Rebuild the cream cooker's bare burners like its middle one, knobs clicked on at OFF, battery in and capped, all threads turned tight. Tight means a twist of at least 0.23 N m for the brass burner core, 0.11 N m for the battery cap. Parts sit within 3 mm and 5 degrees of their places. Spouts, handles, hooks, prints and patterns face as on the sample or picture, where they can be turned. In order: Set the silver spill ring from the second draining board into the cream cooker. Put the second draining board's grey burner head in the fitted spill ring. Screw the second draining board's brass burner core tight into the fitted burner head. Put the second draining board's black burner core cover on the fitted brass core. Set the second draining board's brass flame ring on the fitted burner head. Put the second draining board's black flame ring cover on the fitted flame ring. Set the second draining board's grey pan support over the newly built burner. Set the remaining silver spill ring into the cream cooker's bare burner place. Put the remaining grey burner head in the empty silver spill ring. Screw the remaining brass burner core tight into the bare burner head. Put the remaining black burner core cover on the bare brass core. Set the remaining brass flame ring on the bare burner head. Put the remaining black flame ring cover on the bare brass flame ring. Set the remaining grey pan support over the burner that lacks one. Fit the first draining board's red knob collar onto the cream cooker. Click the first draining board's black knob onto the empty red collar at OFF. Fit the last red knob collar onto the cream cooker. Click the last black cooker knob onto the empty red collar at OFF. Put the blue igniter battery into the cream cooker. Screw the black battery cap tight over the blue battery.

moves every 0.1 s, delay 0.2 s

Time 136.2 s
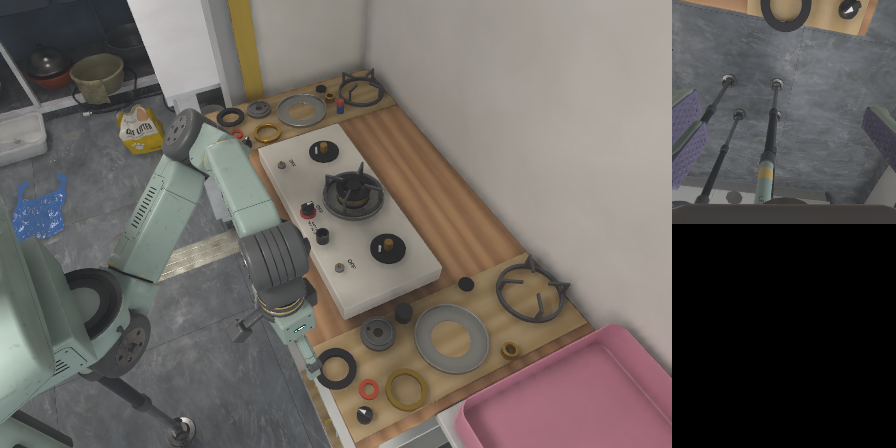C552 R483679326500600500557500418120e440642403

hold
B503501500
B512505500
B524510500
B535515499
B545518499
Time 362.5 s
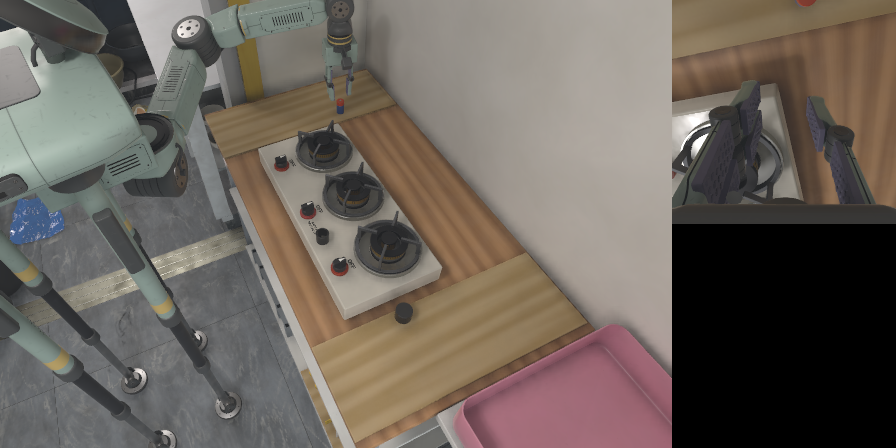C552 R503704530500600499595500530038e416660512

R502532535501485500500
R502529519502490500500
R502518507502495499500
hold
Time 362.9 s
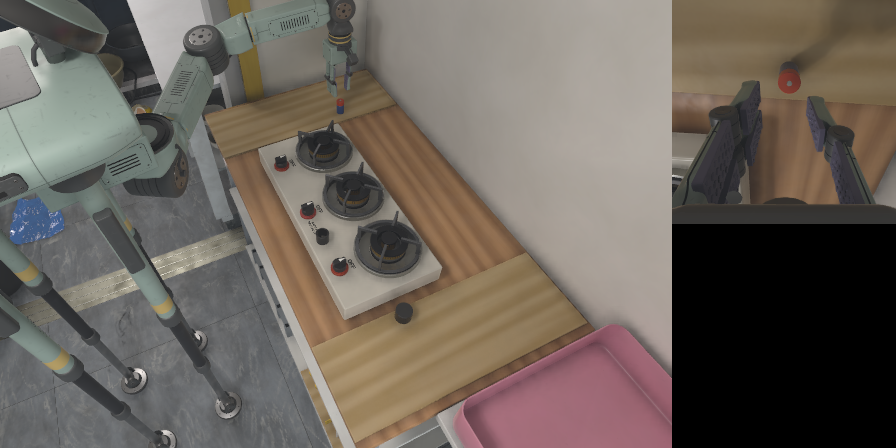C552 R503717546499600499586501550038e420666513

hold
R501499499500500500500
hold
hold
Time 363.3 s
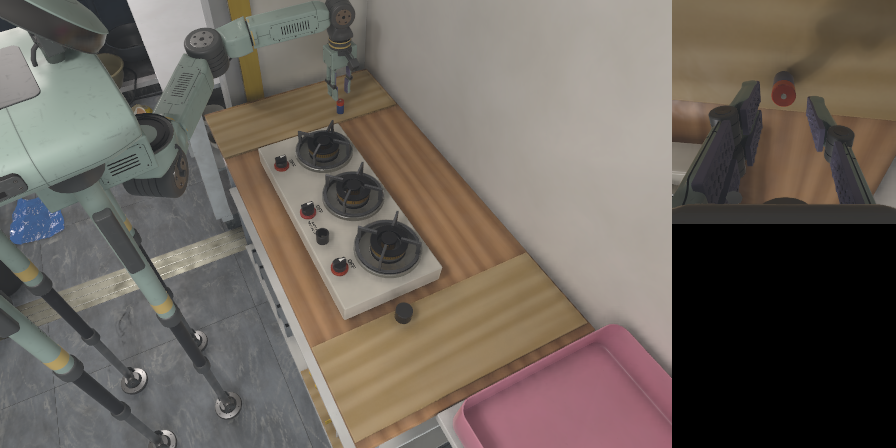C552 R503719547500600500585500552038e420667513

R500512500
R500522500
R500523500
R500517499
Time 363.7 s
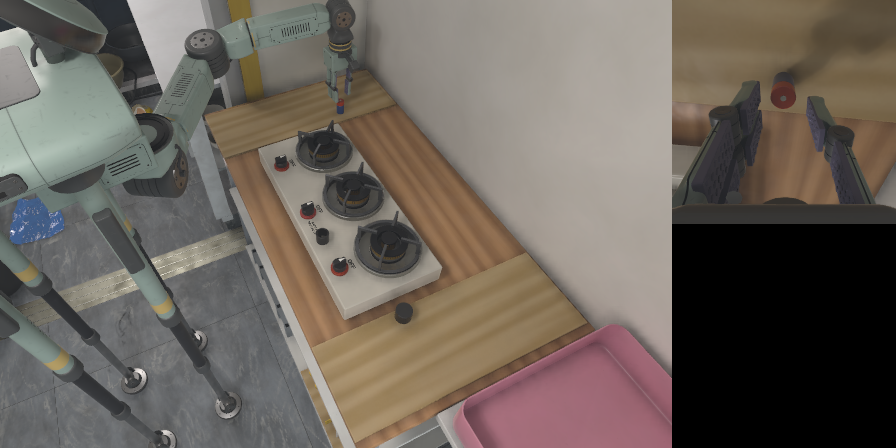C552 R503725547500600500585500552038e419670514

R500509500
hold
hold
hold
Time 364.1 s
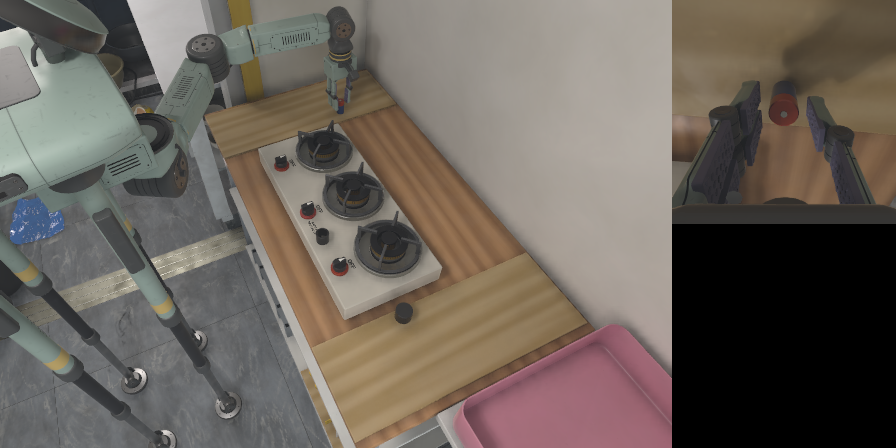C552 R503728547500600500585500552038e419672514

R500500499500500500462
hold
R500500500
hold
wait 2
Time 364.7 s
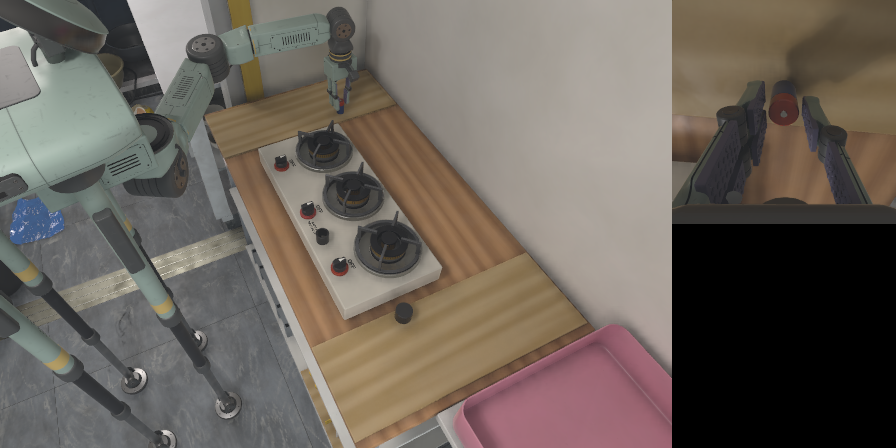C552 R503728546500600500585500552023e419672514

hold
hold
hold
hold
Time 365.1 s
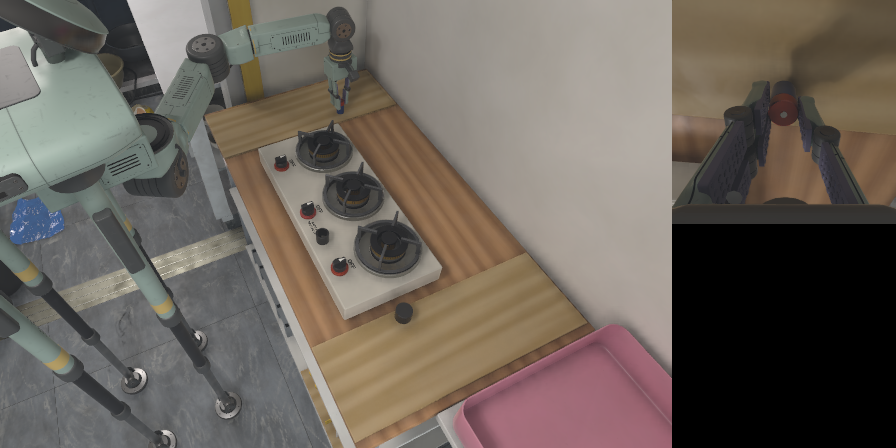C552 R503728546500600500585500552022e419672514

hold
hold
R500487499
R500473497
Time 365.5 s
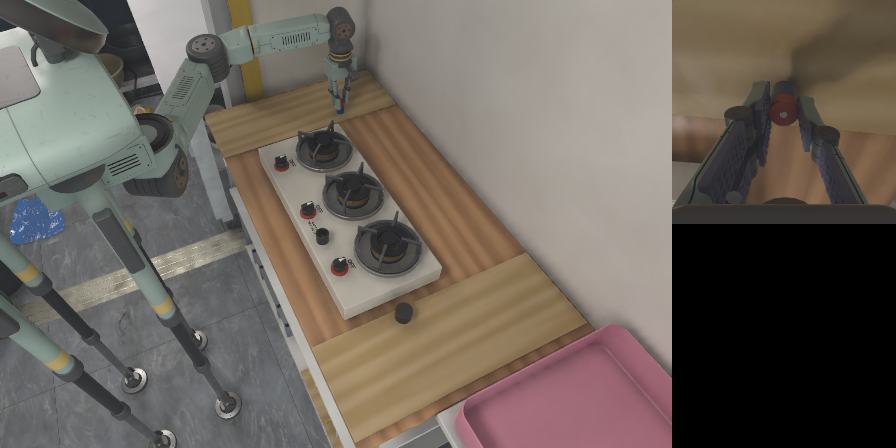C552 R503728546500600500585500552022e419672514

R499458488
R498451476
R497451464
R496458455
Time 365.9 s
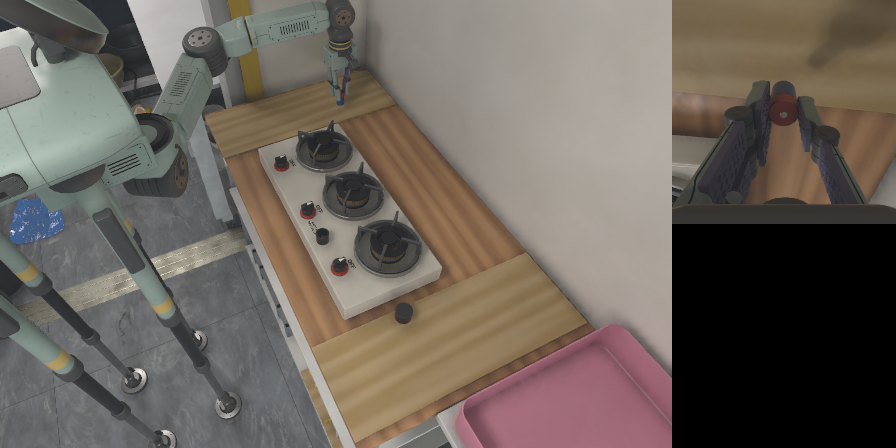C552 R503712541501600500585499552022e418664513

R496467449
R495473444
R495479443
R495482441
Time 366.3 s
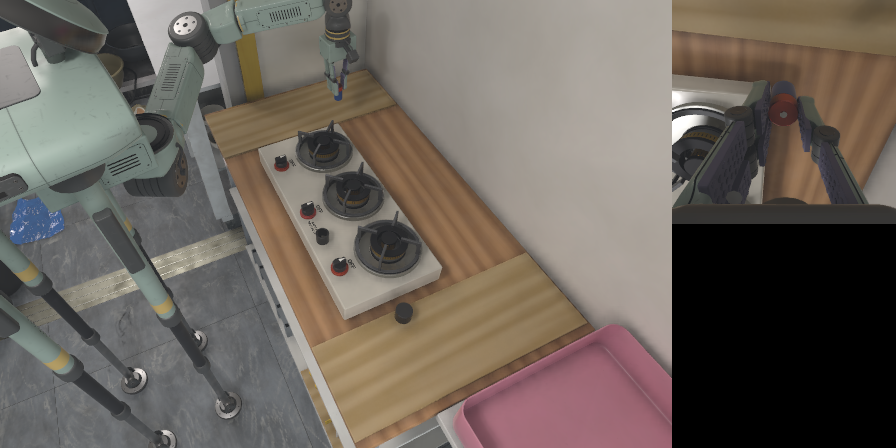C552 R501697520500600501585499552022e413654511

R496486441
R496489440
R496492438
R495494438
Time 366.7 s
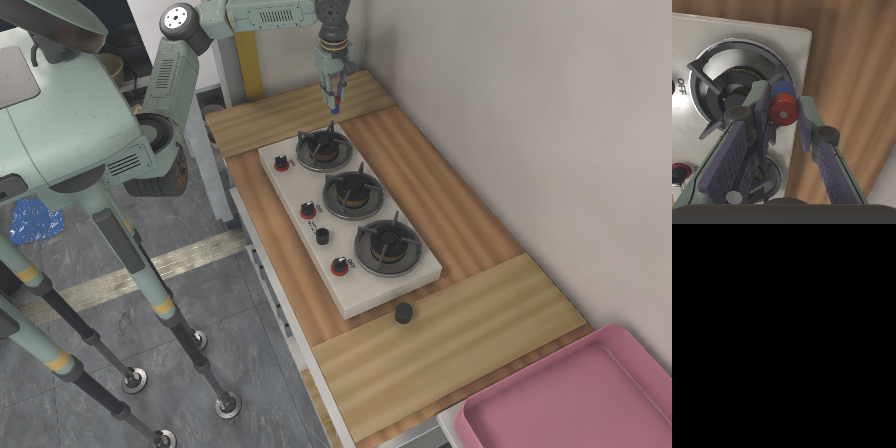C552 R499691495500600501585499552022e412648509

R495496437
R495498437e518496495
R496500437e525503497
R496502437e528499494
